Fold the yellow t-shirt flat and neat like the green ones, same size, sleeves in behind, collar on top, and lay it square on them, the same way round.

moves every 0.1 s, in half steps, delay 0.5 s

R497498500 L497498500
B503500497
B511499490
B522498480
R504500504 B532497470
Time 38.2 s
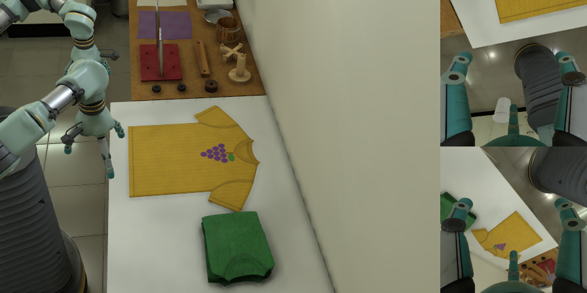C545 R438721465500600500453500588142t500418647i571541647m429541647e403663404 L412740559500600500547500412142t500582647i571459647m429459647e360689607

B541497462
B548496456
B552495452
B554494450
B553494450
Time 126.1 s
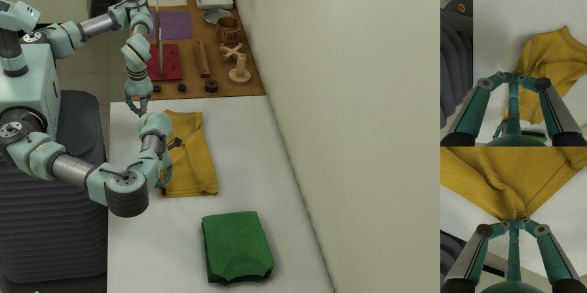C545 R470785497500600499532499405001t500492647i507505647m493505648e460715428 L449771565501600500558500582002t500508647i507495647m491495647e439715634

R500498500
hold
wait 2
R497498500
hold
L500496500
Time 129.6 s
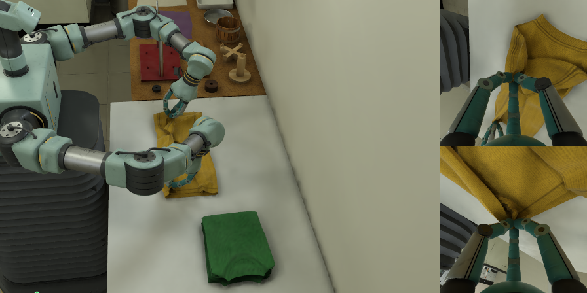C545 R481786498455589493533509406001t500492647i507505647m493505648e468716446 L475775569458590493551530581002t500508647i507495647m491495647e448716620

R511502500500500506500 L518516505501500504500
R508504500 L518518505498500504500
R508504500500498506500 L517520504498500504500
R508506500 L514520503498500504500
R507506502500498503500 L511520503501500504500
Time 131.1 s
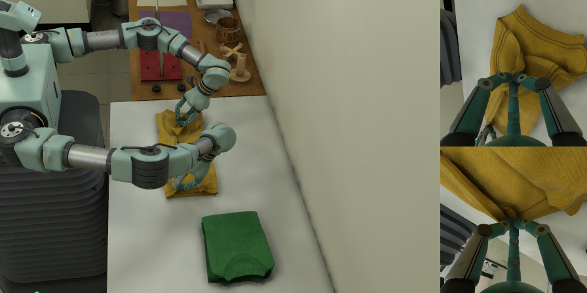C545 R486789498449586492534511407001t500492647i507505647m493505648e470718452 L485785571450586492548535580002t500508647i507495647m491495647e452721609

R500496500502500490500t500487499i510505499m490505498 L500496500502500493500t500513499i510496499m492495499
R500498500502500490500t500485500i513507500m487507499 L499498501502500493500t500515501i513493500m489493501
R500496500502500490500t500485502i514509502m486508501 L499498501500500492500t500515502i514492501m487492502
R499496501502500490500t500494501i507505502m493504502 L500498503500500492500t500506501i507496501m493496501
R499496501502500490500t500499500i502501501m498501501 L501498501500500492500t500501500m498499500
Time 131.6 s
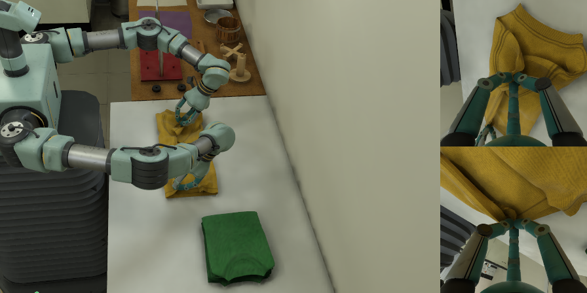C545 R487789498452587492534510407002t500491646i507504646m492505647e470718451 L485785571452587492549534580003t500509646i507495647m491495646e452721609

R497498500500500489500t500502500m501500500 L500498500502500493500t500498500i499500500m501500500
R500498500500500489500i499499500 L500498500500500492500
R500498500502500490500t500501500 L504498502502500490500
R503496500502500490500 L508498503502500487500
R504498502502500487500 L511500503502500485500
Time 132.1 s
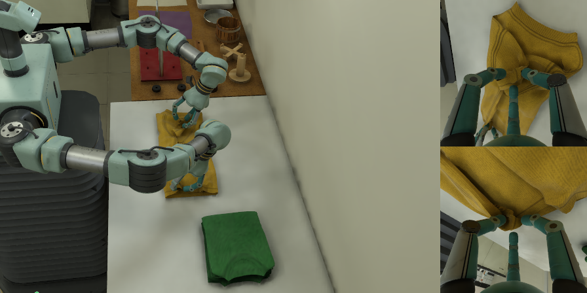C545 R487789498459591494535509407032t500476647i520512647m479512647e469717448 L486785571457590493551530581032t500524647i521488646m479488646e451721612

R507498502502500485500 L514500503502500485500
R506500503502500485500 L515500502502500482500
R507500502504500483500 L518500502504500480500
R507500502502500482500 L520500504502500479500
R510500502504500480500 L521500505504500478500
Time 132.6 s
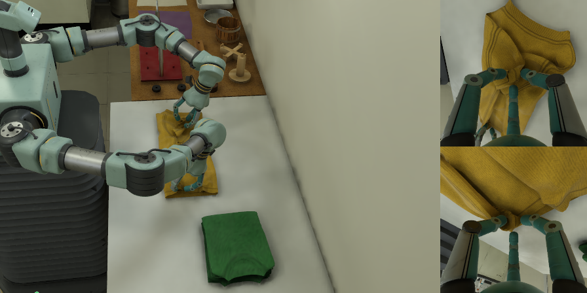C545 R488789498467594494536507407029t500478647i520511647m480512646e468717445 L488785571465594494553525581030t500523647i520488646m480488646e450720614

R511500503504500480500 L524502505502500479500
R511500503502500482500 L524502505502500479500
R510500502502500482500 L524500505502502479500
R511498503502500482500 L522496504504502480500
R510492502504500480500 L520490501504502480500
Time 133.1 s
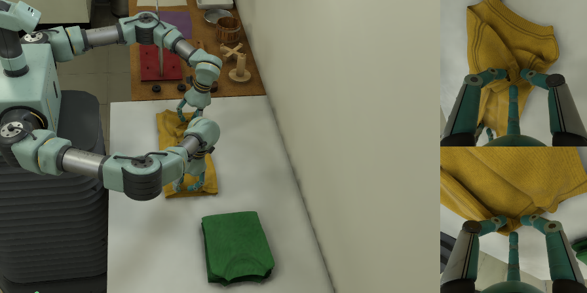C545 R491790498480598496536504407029t500478647i520511647m480512646e467717442 L493786572479598497556515581030t500523647i520488646m481488646e449720617

R507486502502500482500 L518482499502502482500
R503476500501506486500 L511472498501504486500
R499466499502510493500 L506462495500508494500
R496458496501514499500 L500454492500510497500
R493454493500516500500 L495450488500510500500
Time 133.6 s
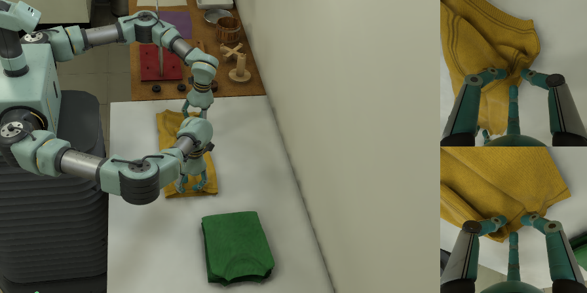C545 R494790499494600499537501407029t500478647i520511647m480512646e466717439 L500786573495600499559504581030t500523647i520488646m481488646e449720619

R489450488500516500500 L488448487500510500500
R486450485500518500500 L482446487500510500500
R485450481500522500500 L478448485500510500500
R484454480499528501500 L477450486500512500500
R483456478500530500500 L474456486500512500500
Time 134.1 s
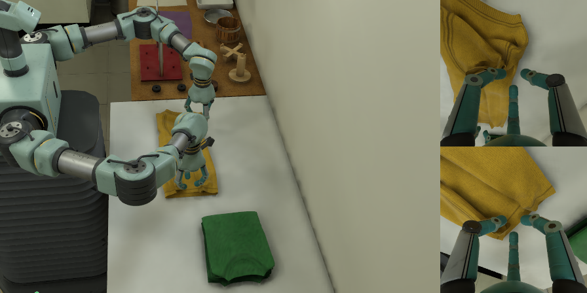C545 R495783498500600500530500405029t500478647i520511647m480512646e464713436 L502778571501600500563499578030t500523647i520488646m481488646e448715618

R484460477500530500500 L474460486500512500500
R484462477500528500500 L474464486500512500500
R484466477499526501500 L475466488499510501500
R484468480500524500500 L476470489499510501500
R487474482500520500500 L481474491500508500500
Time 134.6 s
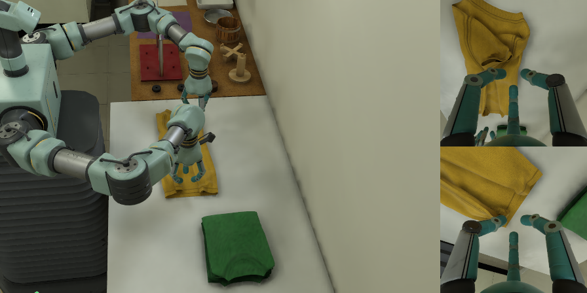C545 R492773494500600500512500401029t500478647i520511647m480512646e461708431 L498767568501600500570499572030t500523647i520488646m481488646e447708618

R491482490 L486484494
R493490495499506501500
R497496500
hold
hold
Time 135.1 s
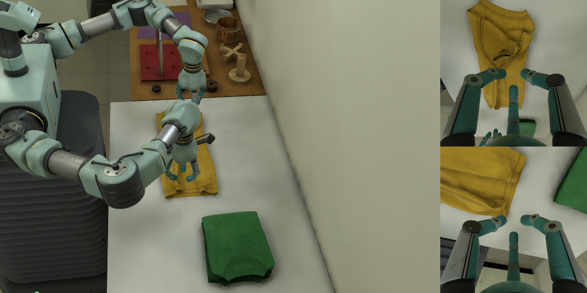C545 R489766489500600500492500400029t500478647i520511647m480512646e457705426 L493760565501600499575500566030t500523647i520488646m481488646e446703618

R495512507499492496500t500496500i504502500m497502500 L494516503497496500500t500505500i504498500m496498500
R491528511499484493500t500493500i506504500m494503500 L491532505496492498500t500512500i511494500m489494500
R488540516498476491500 L488546508492488497500
R487540518498474491500t500496500 L487546509490484495500t500507500
R485538522499470490500 L485544511490482495500
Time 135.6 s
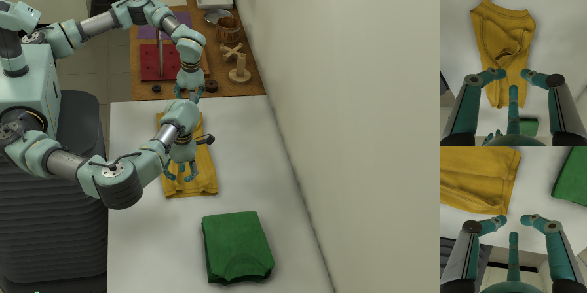C545 R489765488499600500489499401029t500478647i520511647m480512646e456704426 L492760564501600500576500565030t500523647i520488646m481488646e445702618

R483536523498466489500 L485542511490480495500
R482534522498464489500 L484540509487480495500
R482532522496462487500 L484538509487480495500
R483530523496462487500 L483534511487480495500
R482528525496462487500 L483532511487480495500
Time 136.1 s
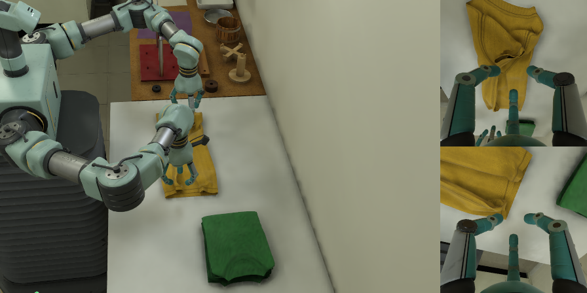C545 R487773491506600499506498400043t500470647i525515647m475515646e458708427 L490769566503600495569502572054t500535647i530482646m470483647e444711624

R483526523498464489500 L484530512487480495500
R484524521498464489500 L484530509489480494500
R485522519498466489500 L486526508490480495500
R487522518498468489500 L486524508490482495500
R488518516499474490500 L488520508492486497500
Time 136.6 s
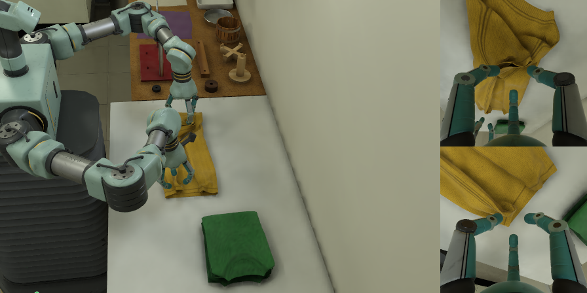C545 R484781496515599499534494406044t500470647i526515647m474515646e460710429 L487778568509599486557506582054t500535647i531482646m470482647e441720633

R488516514499478493500 L490520507492488497500
R491514508499486496500 L493516504
R496514504 L496516501
R499510501 L497512500
R499508499 L499510499
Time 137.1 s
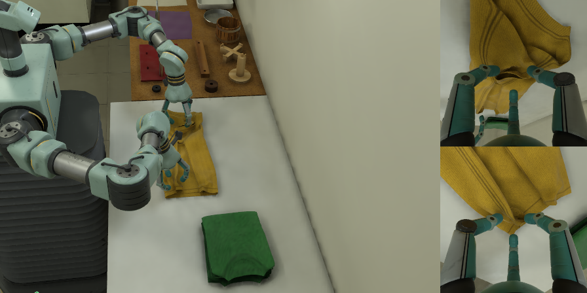C545 R481786501524597502556488418044t500470647i526515647m474515646e461713431 L484784569514597480545511589054t500535647i531482646m470482647e436728639

R499506499 L499506499
R499504499 L497506500
R497502500 L497504500
R499500501
R501500501 L502500496
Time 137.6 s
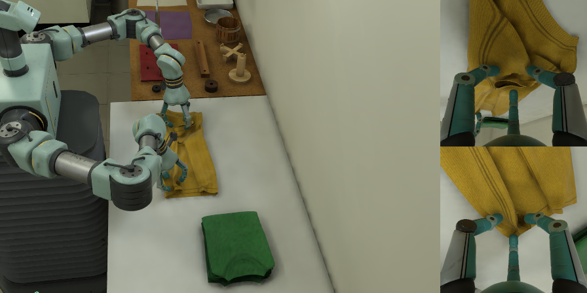C545 R481790502525597504561487422044t500470647i526515647m474515646e462714432 L484788570516596478542513590054t500535647i531482646m470482647e435732640

R507498502 L506498489
R511498500 L509498483
R514498501 L512498481
R515498502 L512498478
R517498504 L514498477
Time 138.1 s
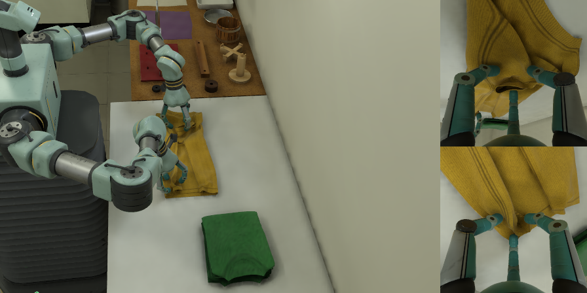C545 R481791502525597503561487422044t500470647i526515647m474515646e462715432 L484789570516596478542513590054t500535647i531482646m470482647e435732640

R520496504 L515496475
R520498504 L517496474
R520498504 L517498474
R520498504 L517498474
R520496504 L515498475
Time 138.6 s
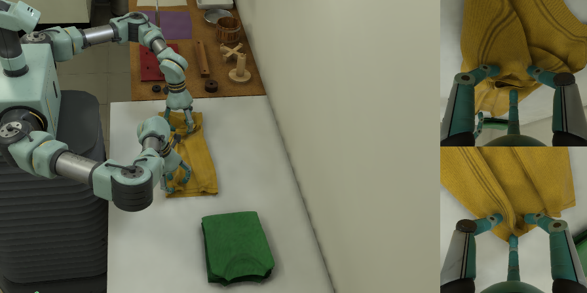C545 R484791502525597503561487422044t500470647i526515647m474515646e463715433 L487789565516596479542513590054t500535647i531482646m470482647e438733636

R517498504 L515498475
R517498504 L514498477
R515498502 L514498479
R514498503 L511498482
R510498502 L508498485
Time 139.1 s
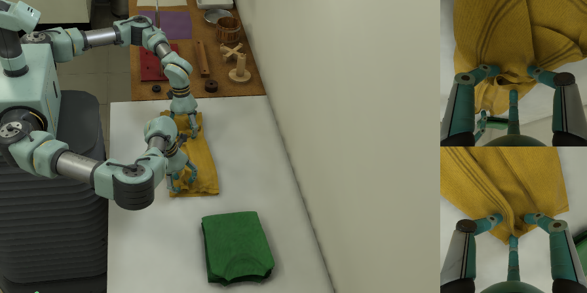C545 R489791503525597503561487422044t500470647i526515647m474515646e463715434 L491789559516596479542513590054t500535647i531482646m470482647e442733630

R504500502 L505500490
R501502501 L502504496
R499504501 L499506499
R497504500 L497508500
hold
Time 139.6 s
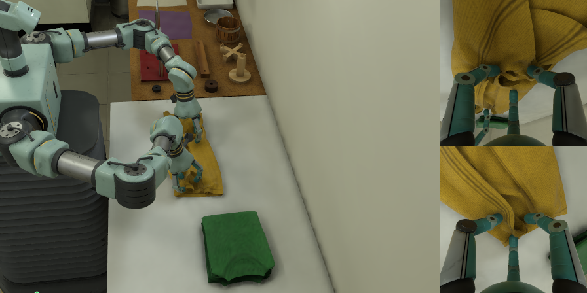C545 R493791504525597504561487422044t500470647i526515647m474515646e464716435 L495790555516596479542513590054t500535647i531482646m470482647e445733625

hold
Li500500501
R500500500
hold
Lt500501500
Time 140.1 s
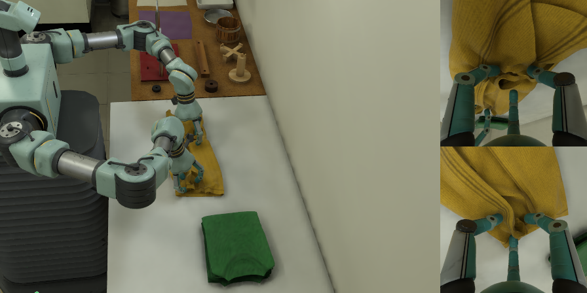C545 R493792504525597504561487422043t500470646i526515647m474515646e464716436 L495791554516596479542513590054t500535647i530483646m470482647e445734625

Rm499500501
R497500500
R493500498 L499498499504500502500
R489500500 L499496499506500503500
R485500498 L497492497507500505500
R482500498m498500501 L496492498508500506500
R480498496 L496488498510500505500
R479498498 L497488497511500506500
R479500495 L497488497510500507500
R479500498m497500501 L497490497510500507500
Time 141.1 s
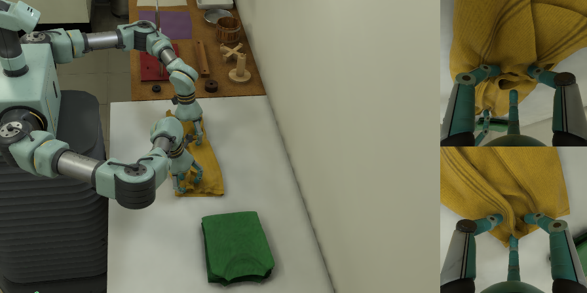C545 R492792504525597504561487422043t500470646i526515647m475515647e464716435 L495791554514597481542512590054t500535647i530483647m470482647e446732623

R480500496m497500501 L496490498508498506500
R482498498m496500501 L497490497507500505500
R485500498m496500500 L497490500507500505500
R486500499 L499492499506500503500
Rm496500500
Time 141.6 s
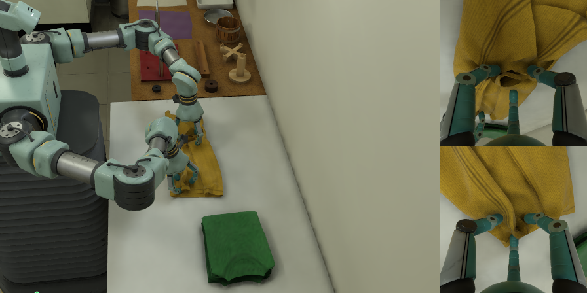C545 R488792503526597504561487422042t500470646i526515647m476515647e463716434 L494789554509599489542507591055t500535647i530483647m470482647e449728618

Rt500499501
Rm496500501
hold
Rm496499501
Lt500495500i495503500m504502500
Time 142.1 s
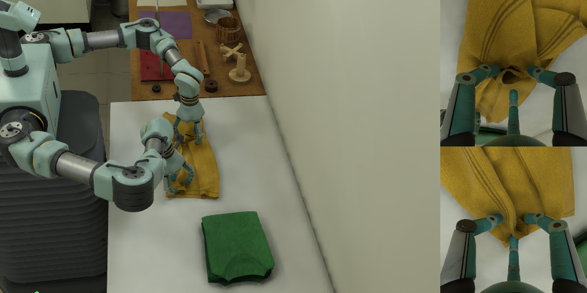C545 R485792502525597504561487422043t500471646i526515647m475515646e463716433 L494787553505600493541504591055t500535647i530483647m470482647e450725615

L497498503
Rt500498500 Lt500495500i495503499m504502500
L498500504t500495500i495503499m504503500
Rm497500501 L500500503t500495500i495503500m504503500
L500500503t500495500m504503500
Rt500499500 Lt500495500i496502500m504502500
L499498501t500495500i495502500m504502500
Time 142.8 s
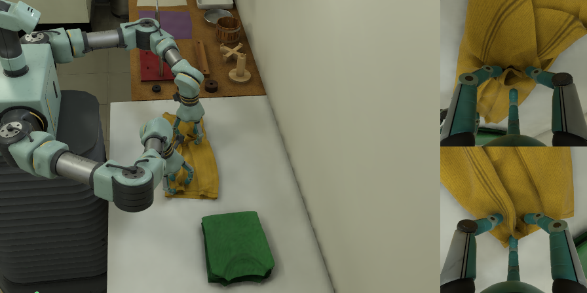C545 R485792502525597504561487422044t500471647i526515647m474515646e463716433 L494788553505600493541504591045t500531647i526485647m473484647e450725615

L499498501t500495500i495503500m504502500
Lt500495500i496503500m504502500
Lt500495500i495503500m504502500
Rm497500502 Lt500495500i495503500m504502500
Lt500495500i495503500m504503500
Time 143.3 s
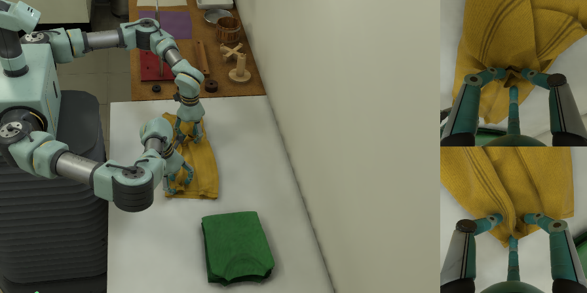C545 R485792502525597503561487422044t500470647i526515647m474515646e463716433 L494788554505600493541504591031t500523647i520489647m479488647e450726615

Lt500495500i495503500m505503500
Rm497500501 Lt500495500i495503500m505503500
Lt500495500i495503500m505503500
Lt500495500i495503500m505503500
Rt500500501 Lt500495500i494503499m505503500
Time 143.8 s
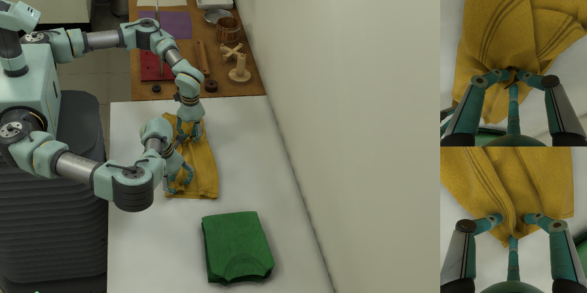C545 R485792502525597503561487422044t500470647i526515647m474515647e463716433 L495788554505600493541504591016t500515647i513493647m484491647e450726615

Rt500500501m497501501 Lt500494500i493504499m505503500
Rt500501500 Lt500493499i494504498m506503499
Lt500497498i497503497m508504498
Li497503497m509505498
Rt500499500 Lt500483491i480513487m518511488
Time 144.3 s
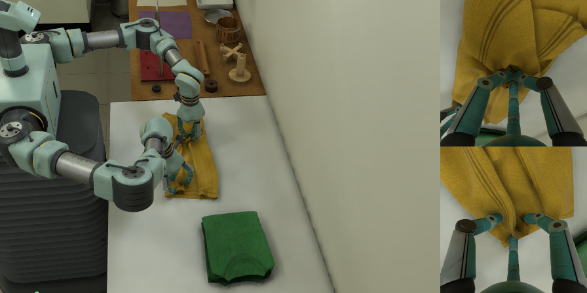C545 R485792502525597503561487422044t500470647i526515647m474515647e463716433 L495788554505600493541504591004t500509648i508495648m490495648e450726615

Lt500470481i465520471m532519471
Rm497500500 Lt500461470i456526452m541524452
Lm540523454
L494492503i457526453
L488484505501500501500t500464471
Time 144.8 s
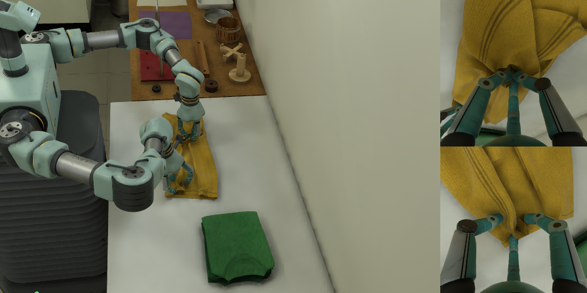C545 R485792502525597503561487422043t500471647i526515647m474515647e463716433 L495788554505600493541504591002t500509648i508495649m493496649e450726615

L484476506
L480470505503500500500
Rt500499500 L477468505
L476466506503500500500
Rm497500501 L473466506m539520457
L471462507504500502500m539518458
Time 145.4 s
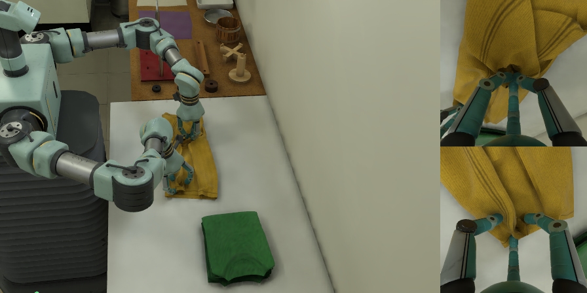C545 R485792502525597503561487422044t500470647i526515647m474515646e463716433 L494787554505600494541504591000t500506647i507494648m494496648e450724616

L467462509
L463462507504500499500
L459464508503500497500
L454466507503500497500
L452468506503500497500
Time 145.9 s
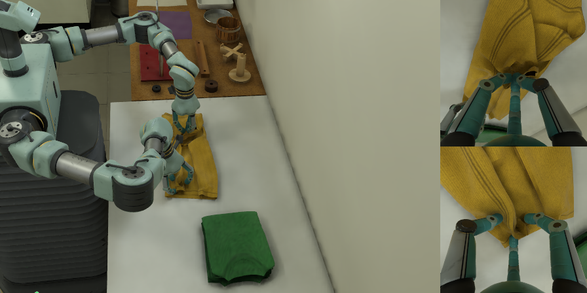C545 R485792502525597503561487422044t500470647i526515647m474515646e463716433 L489780555505600496541502591000t500506647i505493648m494501646e449719618

L449472506503500497500
L447476505503500497500
L446478506503500497500
L445484502504500496500
Rm497500502 L445488502503500494500
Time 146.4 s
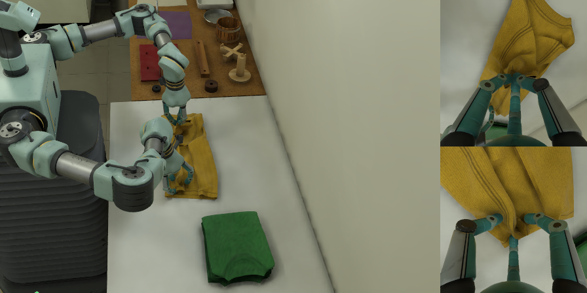C545 R485792502525597503561487422044t500470647i526515647m474515646e463716433 L480772557506600498541499591000t500506647i504493648m493501646e446713622

L446496501503500492500
L446500501502500490500
Rm497500501 L448504499502500487500
L450506499500500489500
Rt500501500 L453508499502500490500
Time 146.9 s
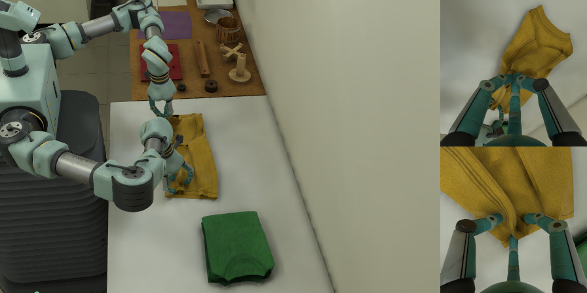C545 R485792502525597503561487422044t500470647i526515647m474515646e463716433 L469767558510600501541495591000t500506647i504493648m493501646e444710625

L455510498502500490500
L458510498503500492500
L460510498502502493500
Rt500499500m497500500 L466508499502500493500
L469508499500500494500
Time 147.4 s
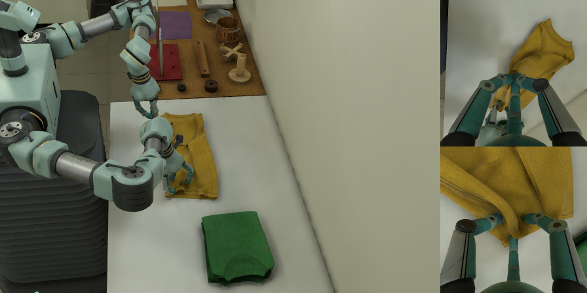C545 R485792502525597503561487422044t500470647i526515647m474515647e463716433 L458768558518598502540490591000t500506647i504493648m493501646e443710626

L479504501500500494500
L489502500
hold
hold
hold
